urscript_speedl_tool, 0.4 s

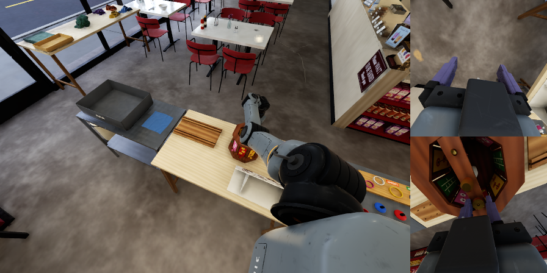R 317 809 642, 0 100 0, -78 0 62, 33. L -176 731 -178, -17 98 7, 41 0 91, 94. Base. Head -66 55. Camera 1021, 0 82 57, 100 0 0

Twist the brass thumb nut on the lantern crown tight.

speedl(in_tool([0.000, -0.001, 0.002, 0.01, 0.00, -1.72]), a=5) # right
rq_move(165) # right
speedl(in_tool([0.000, 0.000, 0.000, 0.00, 0.00, 0.00]), a=5) # left
rq_move(0) # left
set_base([0.000, 0.000, 0.000])
set_head([0.00, 0.00])
